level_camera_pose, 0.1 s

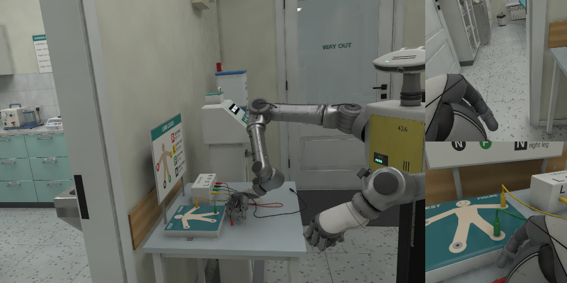R 35 622 1256, -43 82 -38, -66 0 75, 20, tips 15 25 122, 17 77 124, 7 47 80, -11 43 71. L 245 468 766, -7 90 42, 99 0 15, 10, tips 17 -32 123, 18 -70 124, 7 -47 80, -11 -43 71. Base. Camera 652, -2 23 97, 100 8 0
R509655564457582462434500575020t500500500i500500500m500500500r500500500 L561617442493590542599500515010t500500500i500500500m500500500r500500500 B500500500

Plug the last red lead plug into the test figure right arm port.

R507659561456582463436500577020 Li500501500r500499499
